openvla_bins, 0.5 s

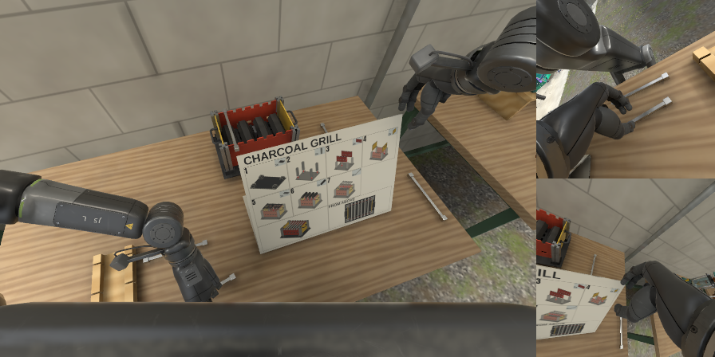R 300 -136 500, 0 53 85, 9 -84 53, 40, tips 15 19 124, 24 75 126, 6 74 125, -10 40 66, -22 39 60. L -161 274 572, 0 53 85, -49 -74 46, 20, tips 15 -29 125, 24 -64 126, 7 -64 126, -10 -40 66, -21 -39 59. Base. Head 0 58. Camera 1457, 0 -53 -85

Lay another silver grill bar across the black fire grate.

128 128 128 128 128 128 107 128 128 128 128 128 128 128 128 128 128 128 128 128 128 128 127 140 148 128 128 128 0 128 122 128 128 136 128 128 136 128 128 128 128 128 128 128 128 128 128 128 128
